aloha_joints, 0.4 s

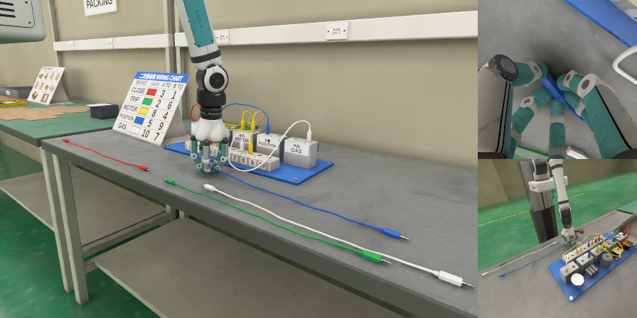R joints 14 64 98 16 18 87, 556 -103 17, 4 8 -100, -43 -90 -8, 24, tips 0 -31 147, 12 -4 148, 9 12 147, -8 11 148, -14 -5 148. Torso joints 851. Camera -80 -672 302, 77 57 -29, 59 -80 2
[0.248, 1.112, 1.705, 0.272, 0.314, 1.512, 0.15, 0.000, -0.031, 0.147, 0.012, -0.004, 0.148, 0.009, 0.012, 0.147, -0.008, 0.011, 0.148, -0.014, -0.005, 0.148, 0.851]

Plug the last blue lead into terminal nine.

[0.249, 1.030, 1.757, 0.254, 0.345, 1.530, 0.06, 0.000, -0.005, 0.134, -0.021, 0.007, 0.122, -0.011, -0.015, 0.123, 0.011, -0.016, 0.122, 0.019, 0.007, 0.122, 0.851]
